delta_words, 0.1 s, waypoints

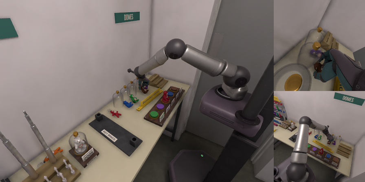R 39 597 997, -11 99 7, 52 0 86, 24, tips 15 20 124, 15 74 125, 6 43 75, -10 40 66, -21 39 59. Base. Camera 1499, 0 54 84, 100 0 0

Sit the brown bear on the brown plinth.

R up 1 tipaway 0 close 2t500503500i500497500m500500500r500500499l500500500 B500500500
